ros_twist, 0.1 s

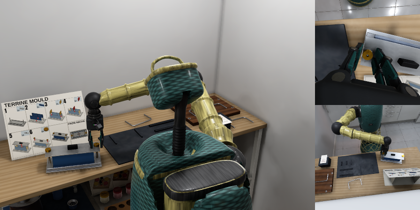R 670 134 112, 0 0 -100, 26 96 0, 36. Base. Camera -885 509 1073, 82 -38 -43, -41 -91 1

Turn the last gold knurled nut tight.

twist: {linear: {x: 0.005, y: 0.001, z: 0.002}, angular: {x: 0.04, y: -0.02, z: 1.96}}
gripper: {position: 0.036}
cmd_vel: {linear: {x: 0.000, y: 0.000}, angular: {z: 0.00}}
